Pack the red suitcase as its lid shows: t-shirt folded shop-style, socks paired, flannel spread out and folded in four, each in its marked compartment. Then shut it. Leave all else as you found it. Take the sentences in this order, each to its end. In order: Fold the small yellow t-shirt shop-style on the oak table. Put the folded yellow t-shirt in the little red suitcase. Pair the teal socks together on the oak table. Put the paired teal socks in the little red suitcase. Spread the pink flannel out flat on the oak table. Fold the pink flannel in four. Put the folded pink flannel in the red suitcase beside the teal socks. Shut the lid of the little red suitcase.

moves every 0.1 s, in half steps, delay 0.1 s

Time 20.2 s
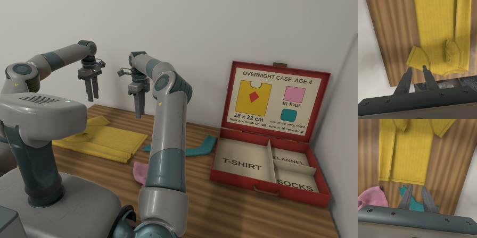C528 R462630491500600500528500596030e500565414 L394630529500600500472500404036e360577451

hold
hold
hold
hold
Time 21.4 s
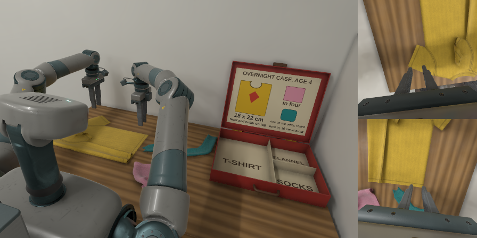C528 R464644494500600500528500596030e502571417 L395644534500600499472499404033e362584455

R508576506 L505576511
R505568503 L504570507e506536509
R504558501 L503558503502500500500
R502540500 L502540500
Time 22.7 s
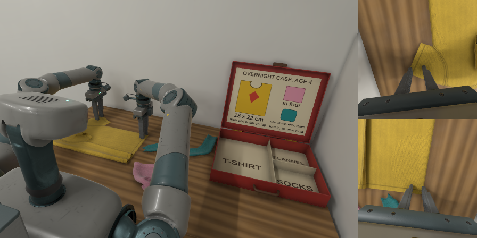C528 R465662496500600500528500596030e505582421 L395662536500600500472500404032e361593457

R500502492 L500502492
R500502490 L498502492500500502495
R500502490 L498502490
R498502490500500500490 L498502490498500500496
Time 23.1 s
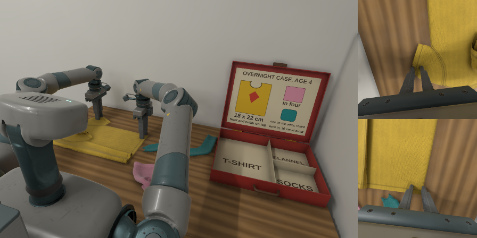C528 R465662495500600500528500596020e506581421 L395662535500600501472501404018e360592457

R500504492500500500490 L498502490
R500504490500500500491 L498502492500500500495
R500502490500500500495 L498502490500500500500
R499502488 L498502490500500500495
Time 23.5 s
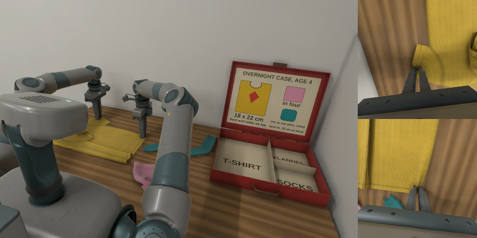C528 R464662493500600500528500596006e507580421 L395662534500600501472501404010e358592457

L497502488498500500495
L499502488
L500502490
R501504496500500500490
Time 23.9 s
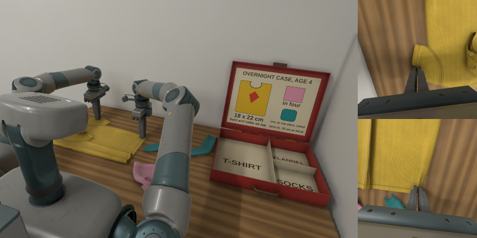C528 R464662493500600500528500596006e507579420 L394662533500600500472500404004e357592456

L501502496500500500500
L499502496
hold
hold
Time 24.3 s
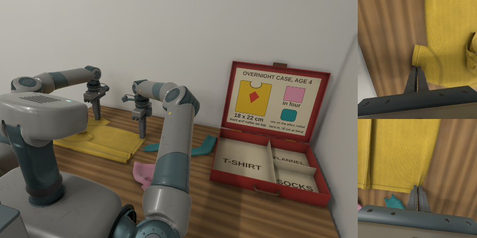C528 R464662493500600500528500596005e507579420 L394662533500600500472500404004e356592456

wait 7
R501496496504500499500 L500484492504500499500
R501490494510500498500 L497468486510500498500
R498484492516500496500 L495452479514500497500
R497478488516500496500 L494444475516500496500e450464473
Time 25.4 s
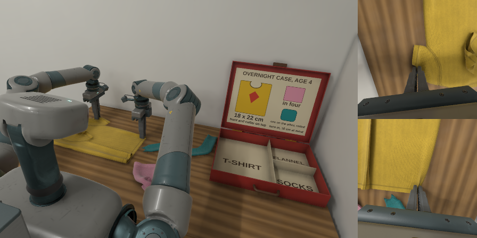C528 R464661492501600503528497596005e508578419 L394659532501600503472504404004e353590455

R499476488516500496500 L495444470514500497500e454464470
R499478488516500496500 L492448467514500497500e449470469
R499480488516500496500 L491454463513500495500e444474466
R497480486516500496500 L490454459513500495500
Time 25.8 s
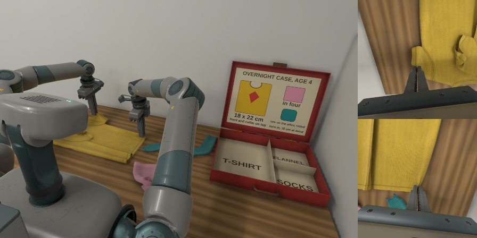C528 R464658491504599513528486595005e510570416 L392650527503599512472513405004e343583449

R496480484515500494500 L490456457515500494500
R498482482515500494500e490460478 L489458453514500497500
R498484482516500496500 L488462451514500497500
R497484480516500496500 L487466448513500495500
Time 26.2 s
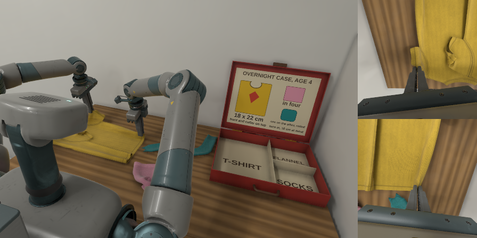C528 R463655488507597522527477593005e510563411 L390643520506598521473522406004e332579442

R497486480516500496500 L487470446513500495500
R497488480516500496500 L486474444513500495500
R495490481516500496500 L484480444514500497500e444504456
R495490481516500496500 L484484442514500497500e443506454
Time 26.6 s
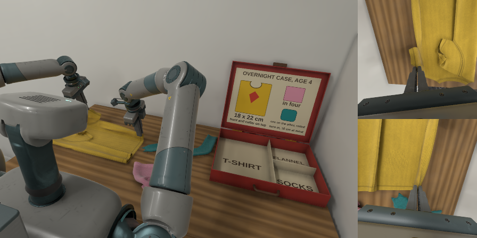C528 R462653485509594532526466590005e508554405 L387638510509595531474532409004e318579432

R497492480515500494500 L483488440514500497500
R495494479515500494500e484478483 L485492440514500497500
R495496479515500494500e486484487 L486498442514502497500
R495500481516500496500e491488490 L486504444513502495500
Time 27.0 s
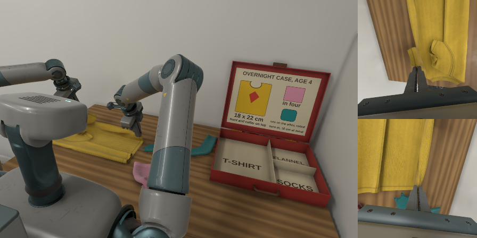C528 R461652482512590541525457587005e505549402 L384637500511591539474541412004e308581424

R498500482516500496500e489488490 L487508446513500495500
R498502482516500496500e488490493 L485512446513500495500
R498504482516500496500e486492495 L487516448514500497500
R496504483516500496500e484494496 L488522450514500497500
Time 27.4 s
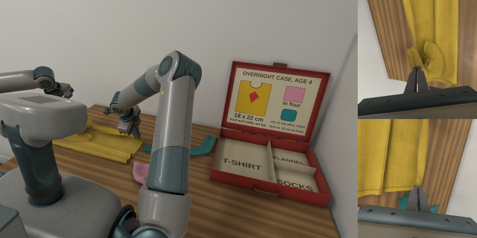C528 R460652479515586549524449582005e503546399 L381639490514587547476549416004e299587416

R496506483516500496500e484498500 L489526453514500497500
R496508484516500496500e484502502 L490528457514500497500
R499510486515500494500e485506506 L490532461514500497500
R499512486515500494500e486510510 L491536463513500495500
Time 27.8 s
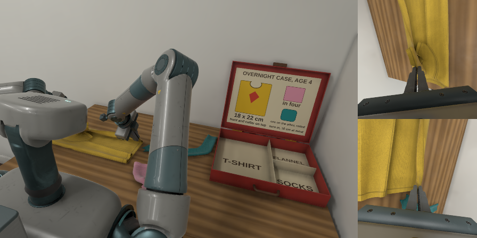C528 R459654477517580557523441577005e501545399 L379644483515583554477556421004e293595410

R499512488517500494500e489514513 L492538467513500495500
R498514490517500496500e490516517 L493540473513500495500
R500514492516500496500e490520519 L494542477514500497500
R501514494516500496500e493522520 L498542482514500497500
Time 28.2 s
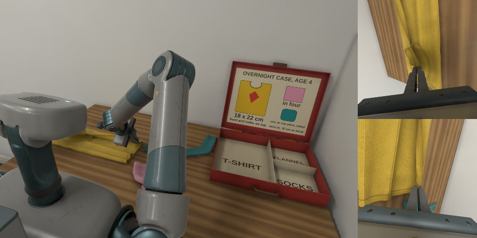C528 R459656475519575564521434572005e500547400 L378650479518578560479563425004e289602406

L499528486
R499504496
hold
hold
